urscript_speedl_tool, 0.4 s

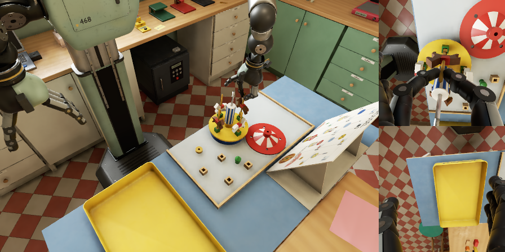R -337 415 355, 0 100 0, 78 0 62, 126, tips 0 -75 145, 23 74 147, 0 74 147, -23 74 147. L 205 624 695, -4 100 7, 53 8 -84, 1, tips 0 10 145, 23 -86 141, 0 -9 147, -23 -86 141. Base. Camera 811, -1 76 65, 100 2 0

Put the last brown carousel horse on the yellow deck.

speedl(in_tool([0.000, 0.000, 0.000, 0.00, 0.00, 0.00]), a=5) # right
rq_move(0) # right
set_thumb([0.000, 0.000, 0.000]) # right
set_index([0.000, 0.000, 0.000]) # right
set_middle([0.000, 0.000, 0.000]) # right
set_ring([0.000, 0.000, 0.000]) # right
speedl(in_tool([-0.003, 0.001, 0.018, 0.00, 0.00, 0.00]), a=5) # left
rq_move(255) # left
set_thumb([0.000, 0.000, 0.000]) # left
set_index([0.000, 0.000, 0.000]) # left
set_middle([0.000, 0.000, 0.000]) # left
set_ring([0.000, 0.000, 0.000]) # left
set_base([0.000, 0.000, 0.000])
